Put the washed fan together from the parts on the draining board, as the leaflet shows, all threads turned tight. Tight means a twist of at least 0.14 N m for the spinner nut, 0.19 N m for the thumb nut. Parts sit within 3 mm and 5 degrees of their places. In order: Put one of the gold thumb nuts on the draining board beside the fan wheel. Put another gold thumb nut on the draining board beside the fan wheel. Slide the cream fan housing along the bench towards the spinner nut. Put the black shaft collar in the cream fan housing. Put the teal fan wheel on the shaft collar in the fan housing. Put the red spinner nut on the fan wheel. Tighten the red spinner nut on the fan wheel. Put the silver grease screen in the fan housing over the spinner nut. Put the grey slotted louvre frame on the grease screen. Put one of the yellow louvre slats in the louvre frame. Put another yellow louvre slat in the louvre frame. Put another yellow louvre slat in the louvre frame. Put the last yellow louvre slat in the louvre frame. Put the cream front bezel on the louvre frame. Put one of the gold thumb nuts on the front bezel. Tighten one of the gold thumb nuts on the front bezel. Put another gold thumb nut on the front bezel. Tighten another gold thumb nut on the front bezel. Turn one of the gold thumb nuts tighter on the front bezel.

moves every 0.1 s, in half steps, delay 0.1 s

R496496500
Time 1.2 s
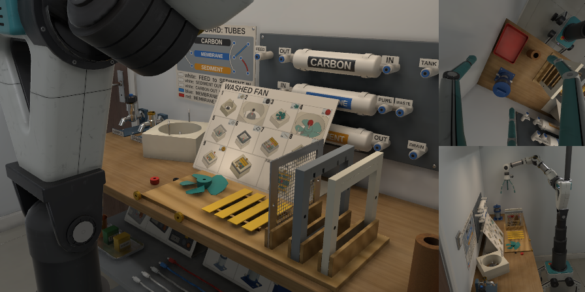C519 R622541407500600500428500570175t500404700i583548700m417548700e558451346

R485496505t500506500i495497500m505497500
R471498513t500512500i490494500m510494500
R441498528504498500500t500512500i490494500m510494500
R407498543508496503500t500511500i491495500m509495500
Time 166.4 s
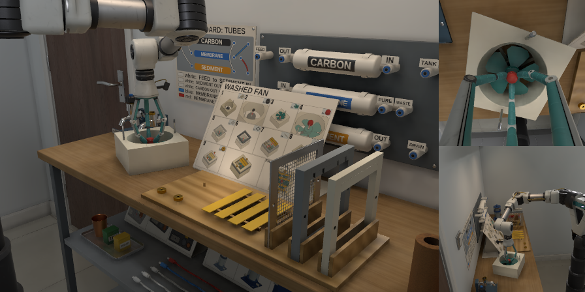C519 R441610589500600500521500402022t500482700i516510700m487508699e479509514

R496496498500518500500
R496496498500550500500
R498496498500580500500
R498496498500598500500
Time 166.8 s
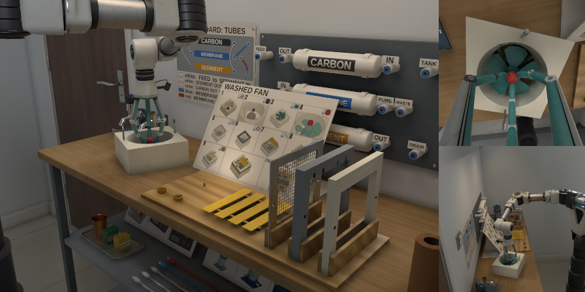C519 R441610589500600500505500400022t500482699i518508700m489508699e479509514

R500496498500606500500t500510497i483497495m507493496
R502498496500608498500t500512497i480499495m507492497
R500498496500590498500t500512496i476501494m507490496
R496496496500556500500i478504494m509486495
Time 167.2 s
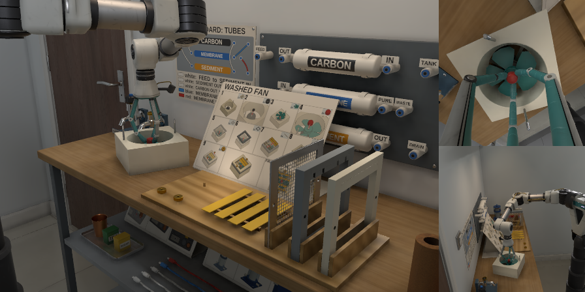C519 R441610589500600500449500414022t500482699i519504699m490511699e479510513

Rt500513496i482499495m507485495
Rm505484496
hold
Rm504483496
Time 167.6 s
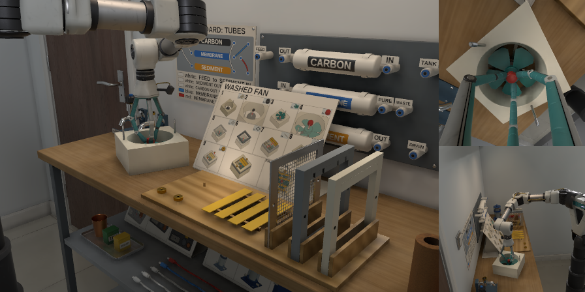C519 R441609589500600500435500424021t500481699i517508699m491511698e479510513

R498498496t500510497i487498496m503488497
Rt500503499i495500499m501496499
Rt500499500i500501500m499500500
Rt500499500i501501500m499501500
Rt500499500i502501500m498501500
Rt500499500i503501500m498501500
Rt500495500i505503500m493502500
Rt500491500i506505500m489503501
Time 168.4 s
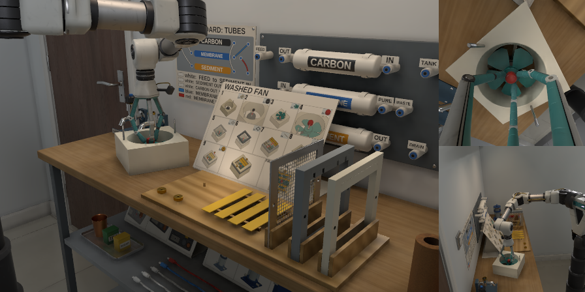C519 R441610589500600500435500424027t500478700i519509700m489513699e479510513

Rt500493500m489502501
Rt500499500m493500501
hold
hold
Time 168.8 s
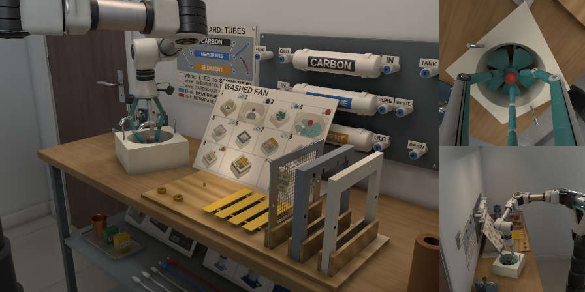C519 R441610589500600500435500424044t500470700i525514700m477515700e479510513

Rm499500500
R500498500
R502498498
R504498498
Re502494496
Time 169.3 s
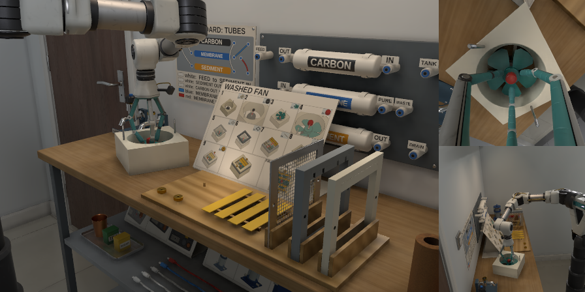C519 R441610589500600500435500424044t500472700i525514700m476514700e479510513

hold
hold
hold
hold
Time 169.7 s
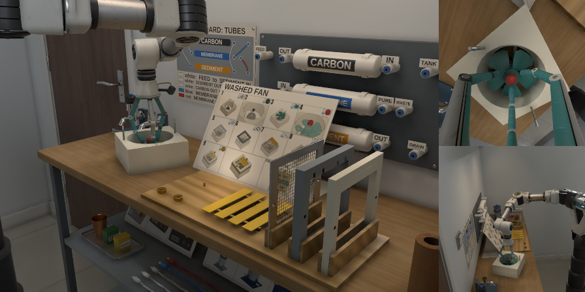C519 R442610589500600500435500424044t500472700i525514700m476514700e479509513

R496498500500494498500t500502500i498500500m501499500
R496498500500484498500
R496498500500458500500
R498498498500434500500
R498498498500414500500
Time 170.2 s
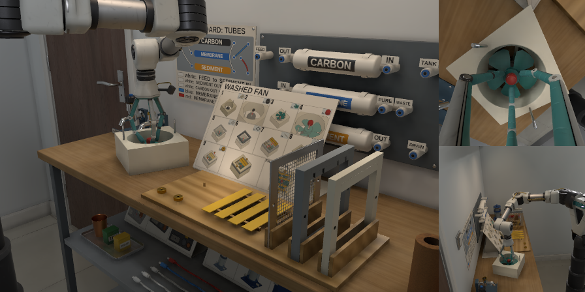C519 R442610589500600500442500418041t500474700i523514700m477513700e479509513

R498498498500406500500
R496496500500402500500
R498496500500408500500
R498496500500434500500
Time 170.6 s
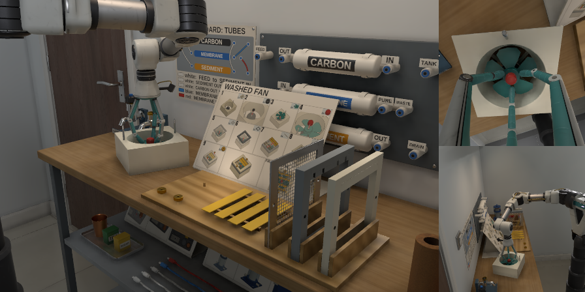C519 R442610589500600500490500400040t500474700i523514700m477513700e479510513

hold
hold
R496498498
hold
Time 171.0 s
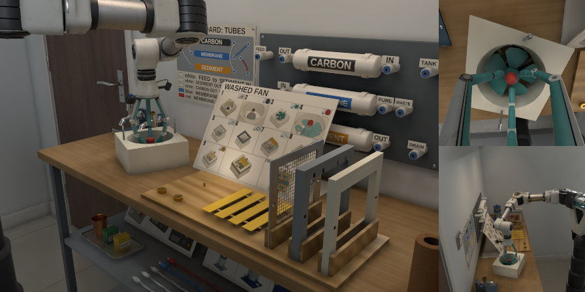C519 R442610589500600500519500402040t500474700i523514700m477513700e479510513

hold
Rt500506500i496497500m505497500
hold
Rt500506500i496497500m505497500
Rt500506500i495497500m505497500
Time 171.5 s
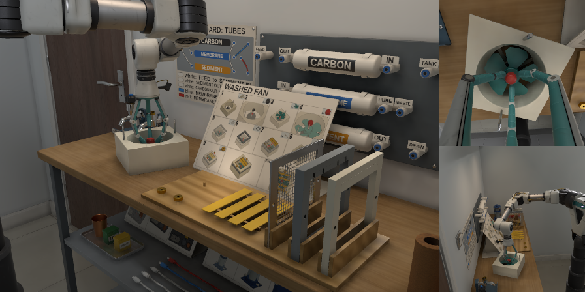C519 R442610589500600500519500402032t500478700i520512700m480511700e479510513

Rt500501500m505497500
Rt500500499i495498500m505497500
Ri495497500m501500500
Rt500503499i499499499m502499499
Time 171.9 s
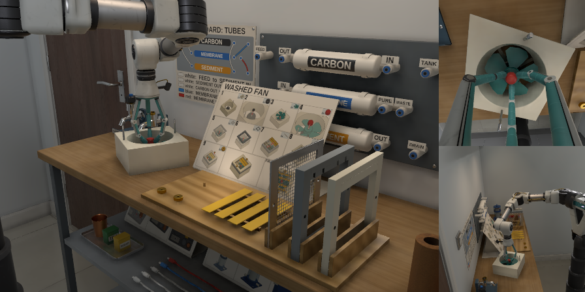C519 R442610589500600500519500402025t500479700i515508700m484509700e479510513

R498498500t500508498i494497497m508496497
Rt500511497i491495496m512493495
R498498500500518500500m512493496
R498496498500550500500t500509498i491495497e500494502
R498496498500580498500
R498496498500598498500i489496496m510492496
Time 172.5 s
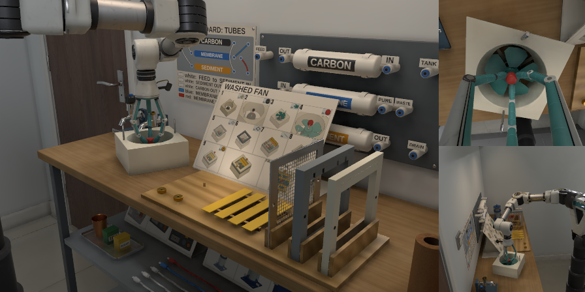C519 R442610589500600500509500400022t500481699i515507699m486509699e479510513

R498498498500604500500t500511497i486496496m510489495
R498498498500606500500t500508498i488500497m508488496
R496496500500588500500t500509498i486503497m508485496
R496496500500556500500t500510497i485505497m507481495
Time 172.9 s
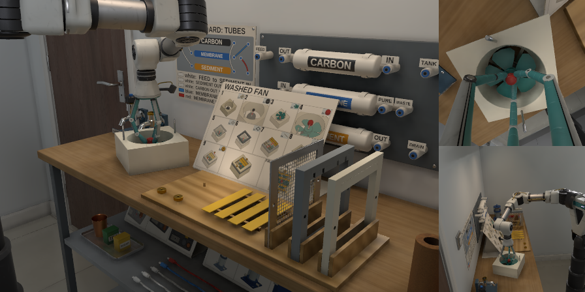C519 R442610589500600500453500412021t500482699i515502699m489513699e479509513

Rt500512496i484505496m507479494
Rt500513496i489498497
Ri490498497
Rt500512496
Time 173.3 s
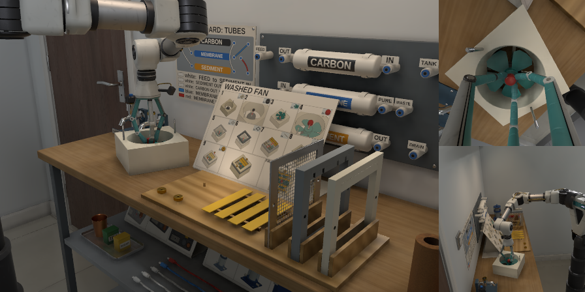C519 R442610589500600500434500425020t500481699i511508698m490513699e479510513

Rt500509498i493499498m508490497
Rt500503499i497500499m502495499
Rt500499500i500501500m499500500
Ri501500500m498500500
Rt500498500i501501500m497500500
Rt500498500i501501500m497500500
Rt500494500i506504500m492501500
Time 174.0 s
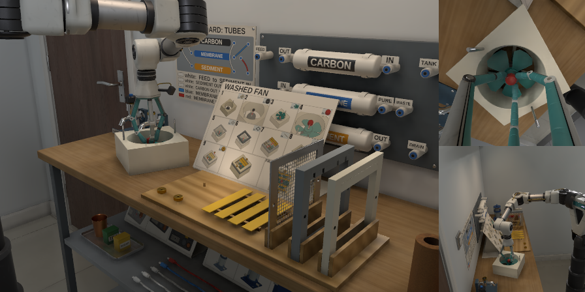C519 R442610589500600500433500426024t500479700i514508699m489516699e479510513

Rt500492500i511506500m489501500
Rt500495500i509505500m490500500
Ri505502500m494499500
hold
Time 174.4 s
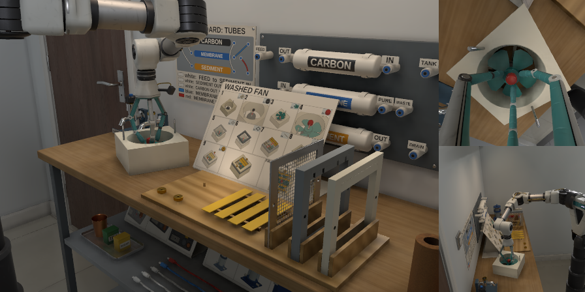C519 R442610589500600500433500425042t500471700i523514699m478516699e479510513

Rm499499500
hold
Rm500499500
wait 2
R496498500
R496498502
R496496504
R496496504
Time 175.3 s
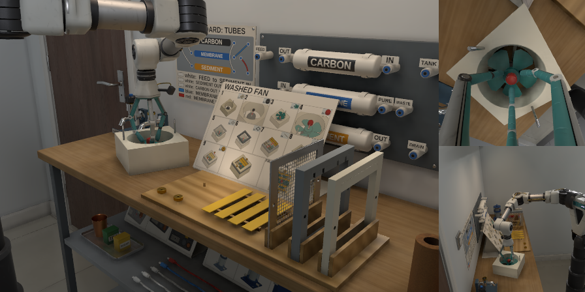C519 R442610589500600500433500425044t500472700i525514699m476514699e479510513

R496496504
hold
hold
hold
R498498498500494498500t500502500i499499500m501499500
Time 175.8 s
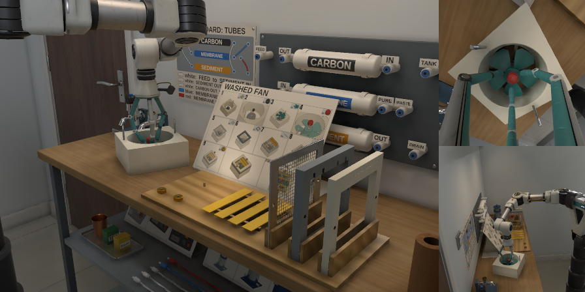C519 R441609590500600500433500425044t500472700i525514699m476514699e479510514

R498498498500484498500t500504499i496498499m505497499
R498498498500458500500t500501500i499499500m501499500
R496498500500432500500
R498498500500412500500
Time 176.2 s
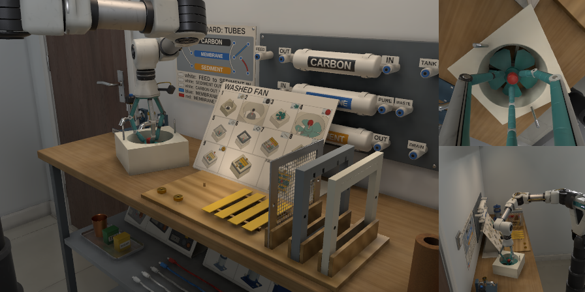C519 R442609590500600500441500420038t500474699i522513699m479512699e479510514

R496496500500404500500e500498500
R498496498500402500500
R496496498500406500500
R498498498500432500500
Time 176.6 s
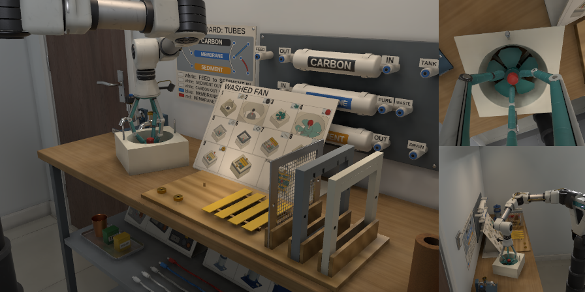C519 R442609590500600500489500401040t500473700i523513699m477513699e479509514

hold
hold
hold
hold
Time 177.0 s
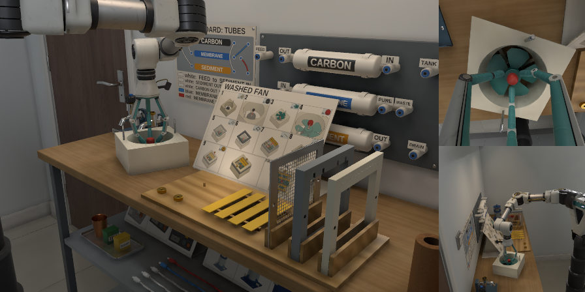C519 R442609590500600500519500402040t500473700i523513699m477513699e479510514

hold
Rt500505500i497498500m504498500
hold
Rt500505500i497498500m504498500
Rt500505500i497499500m504498500
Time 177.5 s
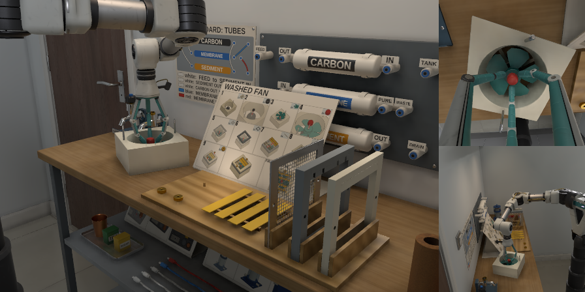C519 R442609590500600500519500402032t500478700i520511699m481511699e479510514

Rt500505500i497499500m504498500
Rt500505500i497499501m504498500
Rt500505500i497498501m499500500
Rt500501500i496498500m499500500
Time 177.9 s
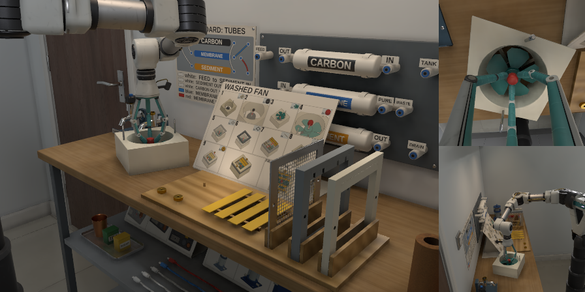C519 R442609590500600500519500402025t500483700i517510700m483510700e479510514

Rt500502500i499499500m501499500
Rt500506498i494496498m507496498
Rt500510496i490494496m512494496
hold
R496498498500518500500i490494496m510495497
R496496498500550500500t500508498m510494497
R498496498500580500500e500500500
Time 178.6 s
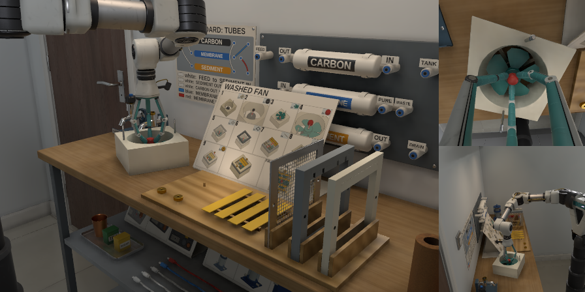C519 R442610590500600500517500401022t500485699i516509699m484509699e479510514

R498496498500598498500
R498496498500604498500t500511497i485497496m507491497
R496496498500606500500t500509497i487501497m505489497
R496496500500588500500t500510497i485503497m505485496
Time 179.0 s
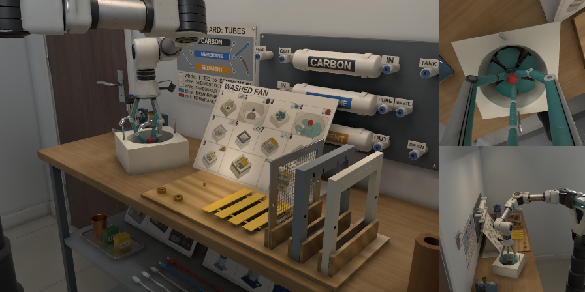C519 R442610590500600500467500406021t500485699i517504699m487513699e479509514

R496496498500556500500t500511496i483506496m506482495
R494496497i482508496m506479495
hold
R494496497
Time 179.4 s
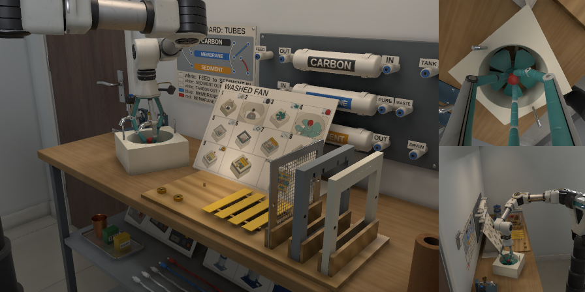C519 R442610590500600500434500425021t500485699i518500698m489516699e479510514

hold
Rt501508498i490500498m507490497
R494496497500498500500t500503499i495502499m501494499
R494496497500492500500t500499500i500501500m499500500
R494496497500482500500t500499500i500502500m497500500
R496496498500476500500t500498500i501503500m497501500
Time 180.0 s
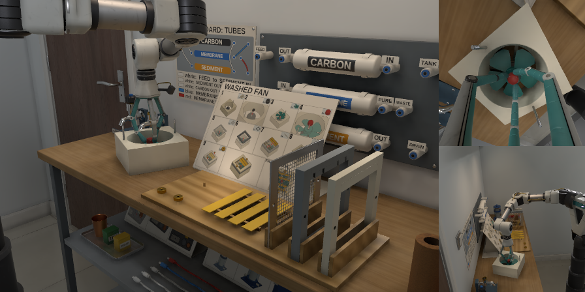C519 R442610590500600500435500424023t500484699i519499699m490516699e479510514

R496498498500478500500t500498500i501503500m497501500
R496498498500484500500t500494500i503506500m494501500
Rt500492500i505510501m492499501
Ri504511501m492498501
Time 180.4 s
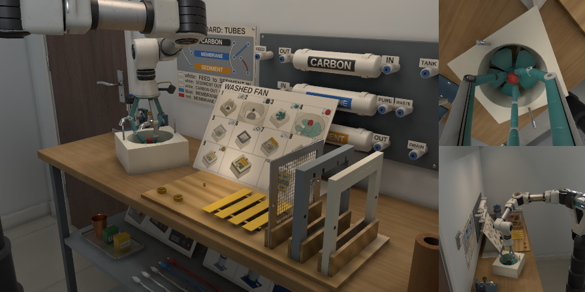C519 R441609590500600500444500417030t500480699i521502699m486517699e479510514

Ri501507500m495497500
Rt500499500i499503500
hold
hold
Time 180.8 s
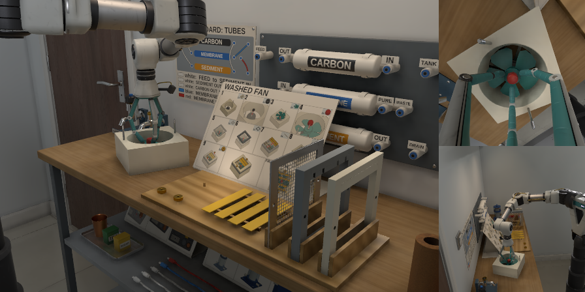C519 R441610590500600500446500416040t500474699i524513699m478514699e479510514

Rt500506500i495498500m504497500
Rt500511500i491495500m509494500
Rt500503499i495498499m504497499
Rt500512496i484491495m515491495
Rt500503500i500501500m502499500
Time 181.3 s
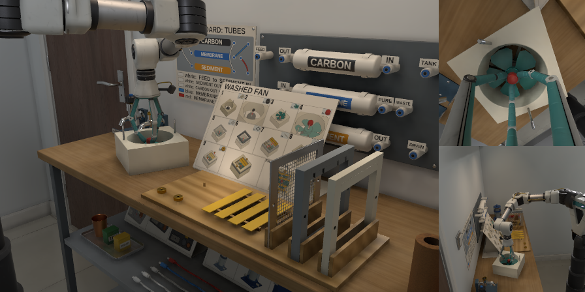C519 R441610590500600500446500416026t500481699i517510699m484509698e479510514

Rt500506499i491495497m507496498
Rt500515495i478487491m520489492
Rt500524489i466480483m532481484
R496496500500506500500t500524490m531482485
R496496500500518500500t500523491i467481484m531483485e500494502
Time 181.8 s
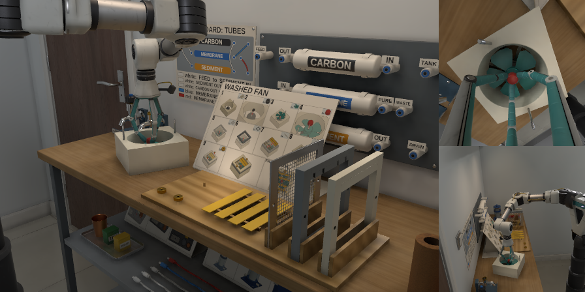C519 R442610590500600500446500416020t500485698i516509699m486508698e479510514

R498496500500530500500
R498496500500536498500
R498496498500538498500
R498496498500538500500i466484485m528481486
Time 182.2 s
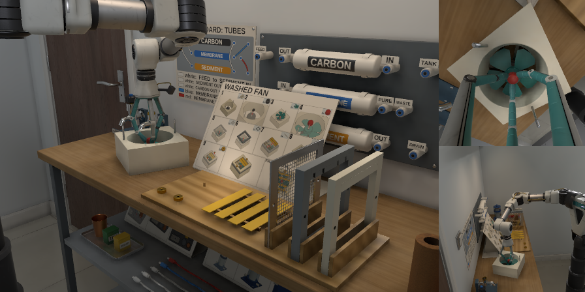C519 R441610590500600500435500424020t500485697i517508699m488509698e478509514

R498496498500538500500i464486484m526480486
R498496496500538500500
R498496496500540500500i462489484m523478486
R499496494500540500500i460491484m522477486
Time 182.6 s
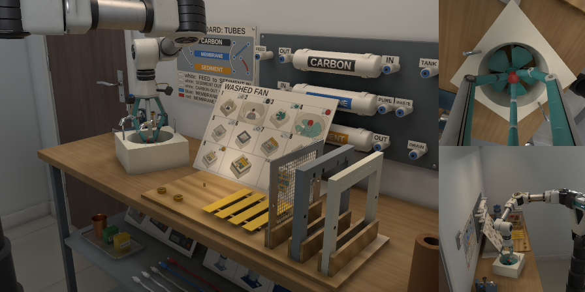C519 R441610591500600500420500440020t500485697i520505699m491511698e478510514

R499496494500540500500i459493484m520476487
R499494494500540500500i457495484m518475488
R498494496500534500500i456496484m517473488
Rt501522491i458498484m519471486
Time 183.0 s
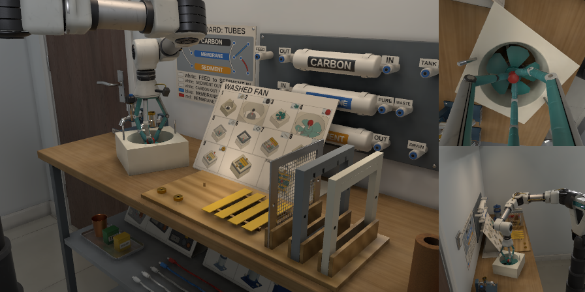C519 R442610590500600499409500459020t500485697i520503698m492513698e479510514

Rt501522491i458499484m519469485
Rt501522491i457501484m519468485
R494494499t501522492i457502484m518467486
Rt501522491i456503483m517466485
Rt501522492i455504484m517464485
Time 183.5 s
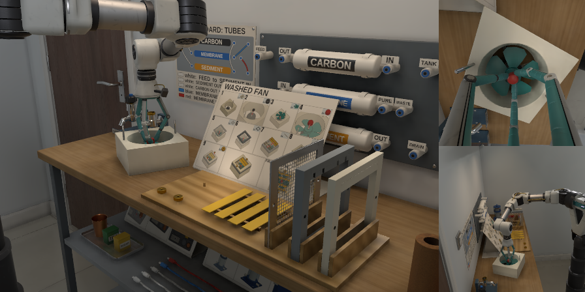C519 R442610590500600500406500467020t500485697i518502698m491513698e479510514

Rt501522491i455504483
Rt501522491m517463484
Rt502522492m517462484
Rt501517494i466498488m517474488
Rt500506498i489500497m505491497
Rt500499500i500501500m500501500
Rt500499500i501502500m498501500
Rt500499500
Rt500499500i500503500m497500500
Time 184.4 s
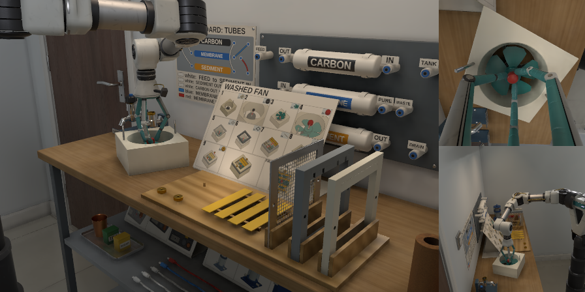C519 R442610590500600500406500467025t500482698i522502699m490514698e479510514

Rt500495500i502505500m493502500
Rt500492501i502509500m490501501
Rt500493501i502510500m491500501
Rt500497501i500506501
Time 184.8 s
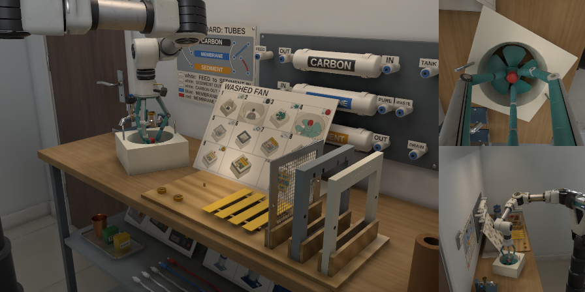C519 R441609590500600500406500467036t500475699i524509699m481515698e479510514

Rm497499501
hold
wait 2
R498486500
R498470500
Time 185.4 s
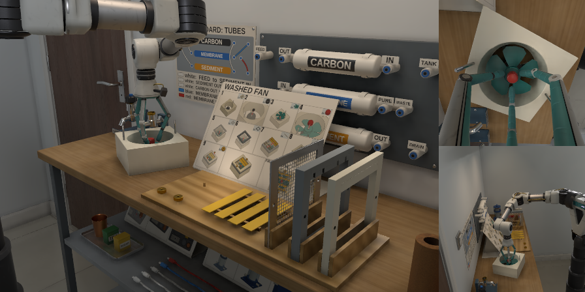C519 R441609590500600500405500467041t500474699i524513700m477513700e479510514

R496440500
R498420496
R508408485500504498500
R521410466500508498500t500502500i497499500m503498500
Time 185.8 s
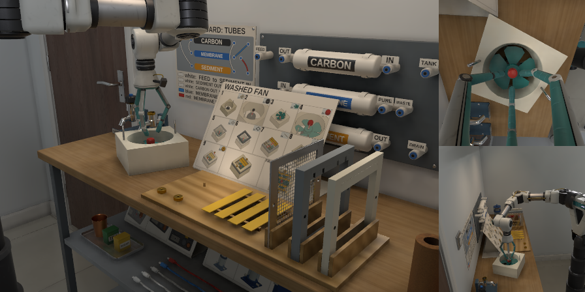C519 R442602590500600500405500467041t500474699i524513700m477513700e479507513

R547424434500516498500t500504500i495497500m505497500e536462419
R570440402502524498500t500504500
R588454378502530498500t500504500i496497500m504497500
R597464365502532498500t500504500i497498500
